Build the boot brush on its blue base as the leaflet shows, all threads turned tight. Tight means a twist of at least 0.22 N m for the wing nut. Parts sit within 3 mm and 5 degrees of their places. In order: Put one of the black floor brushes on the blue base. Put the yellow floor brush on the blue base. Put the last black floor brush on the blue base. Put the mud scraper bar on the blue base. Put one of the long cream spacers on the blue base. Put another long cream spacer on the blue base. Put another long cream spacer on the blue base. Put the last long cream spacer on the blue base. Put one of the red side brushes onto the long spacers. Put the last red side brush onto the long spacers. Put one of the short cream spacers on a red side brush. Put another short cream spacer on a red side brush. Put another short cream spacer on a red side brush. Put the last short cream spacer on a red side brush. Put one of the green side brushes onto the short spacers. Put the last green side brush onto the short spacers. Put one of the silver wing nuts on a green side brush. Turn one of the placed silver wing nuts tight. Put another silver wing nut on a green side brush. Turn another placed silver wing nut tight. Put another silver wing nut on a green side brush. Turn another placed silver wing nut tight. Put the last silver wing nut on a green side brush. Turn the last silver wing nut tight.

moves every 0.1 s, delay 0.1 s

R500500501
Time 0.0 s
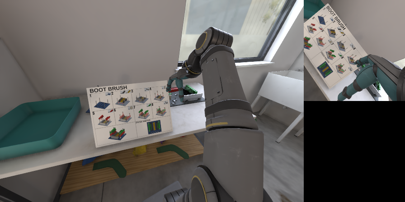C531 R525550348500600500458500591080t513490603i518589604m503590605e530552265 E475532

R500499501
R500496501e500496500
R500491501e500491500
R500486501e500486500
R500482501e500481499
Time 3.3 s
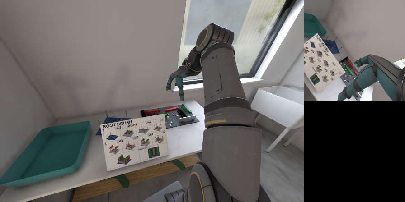C531 R525549348500600500458500591080t513490603i518589604m503590605e529552267 E475532

R500478501e501477499
R500481501e501477496
R500486501e501481496
R500491501e500487497
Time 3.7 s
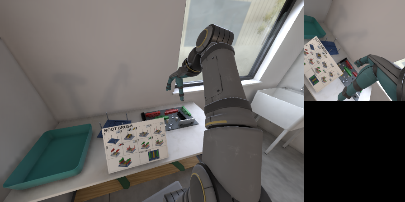C531 R525549348500600500458500591080t513490603i518589604m503590605e529552266 E475532

hold
hold
hold
hold
hold
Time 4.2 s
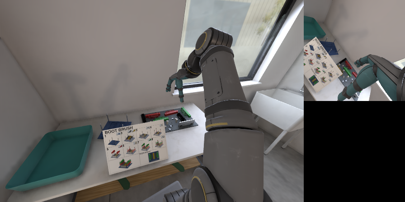C531 R525550348500600500458500591080t513490603i518589604m503590605e529552265 E475532

Ri501500500m501500500
Ri502500500
Rm502500500
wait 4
B501500500
B508500496
B520500490
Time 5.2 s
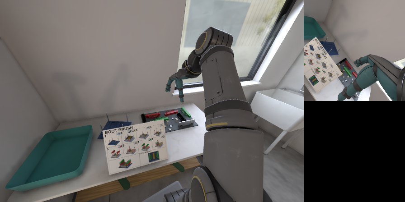C531 R525550348500600500458500591080t513490603i520589604m506590605e529552265 E475532

B535500484
B547500478
B555500474
B559500472
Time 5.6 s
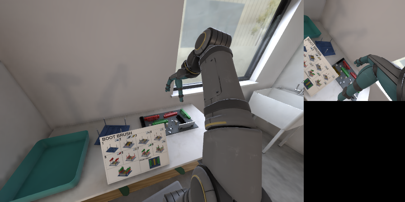C531 R525550348500600500458500591080t513490603i520589604m506590605e529552266 E475532

B560500471
B556499473
B548499477
R502499500 B537500482
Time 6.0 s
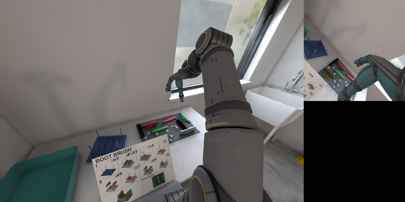C531 R525550348500600500458500591080t513490603i520589604m506590605e530552265 E475532

B524501488
B511500495
hold
hold
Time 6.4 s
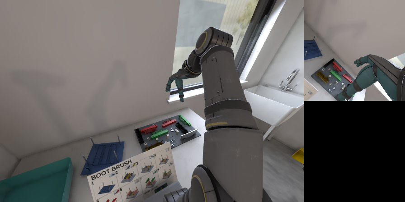C532 R525550348500600500458500591080t513490603i520589604m506590605e530552265 E475532

hold
hold
hold
hold
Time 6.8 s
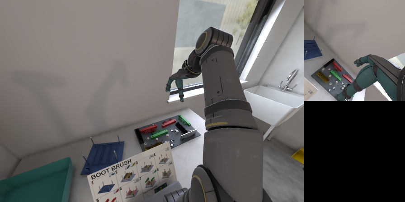C531 R525550348500600500458500591080t513490603i520589604m506590605e529552265 E475532

E502502
E519514
E546534
E574554
E587563
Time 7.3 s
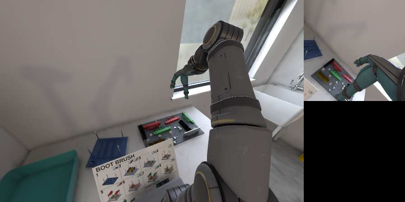C534 R533549346500600500465500594080t513490603i520589604m506590605e532551264 E479535

E577556
E550536
hold
hold
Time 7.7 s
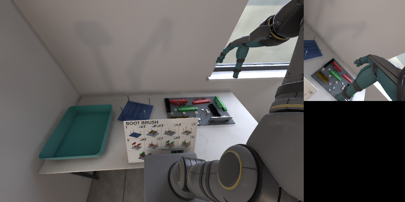C548 R569545332500600500497500600080t513490603i520589604m506590605e541547255 E498549

hold
hold
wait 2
Rt500503501i500494501m500497500
Rt500508501i500488501m500491500
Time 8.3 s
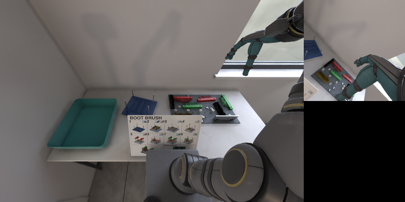C549 R572544330500600500500500600080t513490603i520589604m506590605e541547254 E500550

Rt500511501i500486501m500488500
Rt500512500i500489500m500488500
Rt500511500i500489500m500488500
Rt500511500i500490500m500488500
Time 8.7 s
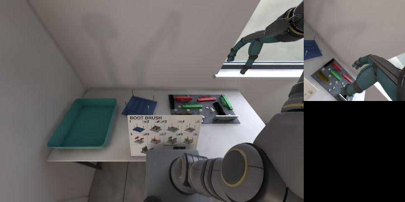C549 R572544330500600500500500600059t513503605i520572606m505576605e542547254 E500550

Rt500511500i500496500m500490500
Rt500504500i500496500m500495500
Rt500504500m500497500
Ri500497500
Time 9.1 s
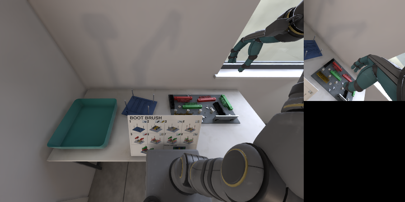C549 R572544330500600500500500600040t513512605i520565606m505565605e542547254 E500550

Rt501513498i500493499m500493498
Rt500502500i500499500m500498500
Ri500502500m500501500
hold
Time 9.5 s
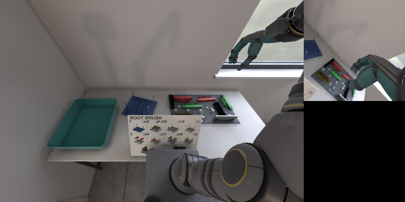C549 R572544330500600500500500600030t513519604i520561605m505561605e542547254 E500550

Rt500497500
hold
Rt500499500
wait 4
R501500502
hold
hold
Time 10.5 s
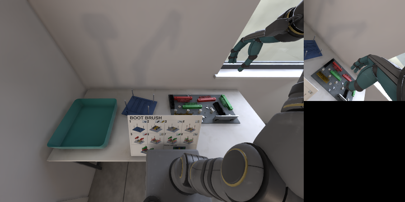C549 R572544331500600500500500600036t513515605i520564605m505564605e542547254 E500550

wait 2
R500502505500498499500
R500506512499495498500
R499512524497490496500
R498520536496485494500
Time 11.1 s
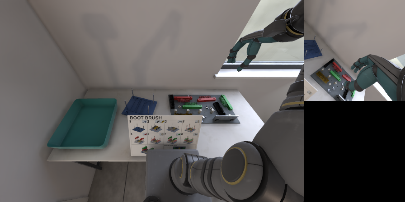C549 R572545332501600500497500600036t513515605i520564605m505564605e542547255 E500550

R496529548495480493500
R494538557495475492500
R493549564495470492500
R492560569496467492500
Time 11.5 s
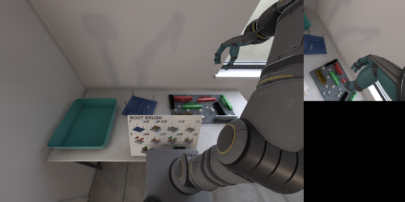C549 R571555348510599495474508596036t513515605i520564605m505564605e544546267 E500550

R490572571497464494500e511514556
R487582570499463495500e513520557
R485592565500462498500e514527557
R482599559502463500500e512533556
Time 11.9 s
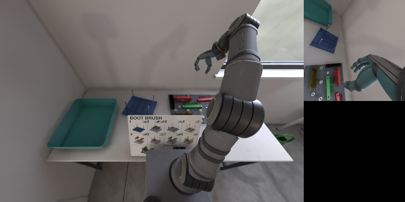C549 R567580373521598497436516575036t513515605i520564605m505564605e548551288 E500550

R480603551503464502500e512538553
R478603542505467503500e511541548
R478601533506471505500e510543542
R477596524506475506500e509544536
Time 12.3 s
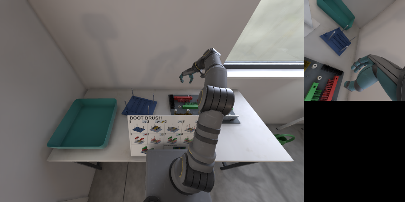C549 R560618393518598509409513539036t513515605i520564605m505564605e552564308 E500550

R478588516507478506500e508542529
R480577509507482506500e506538522
R484564504506486505500
R487550501505490504500
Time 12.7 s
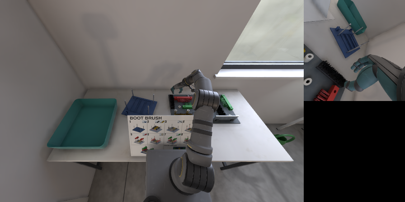C549 R551651401506598521401504511036t513515605i520564605m505564605e555581319 E500550

R491535500504493503500
R494519500
R498507500
hold
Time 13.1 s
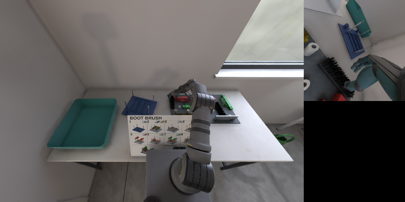C549 R547666401500597526400500500036t513515605i520564605m505564605e556589323 E500550

hold
R500500500
hold
R500500499
hold
R500499499
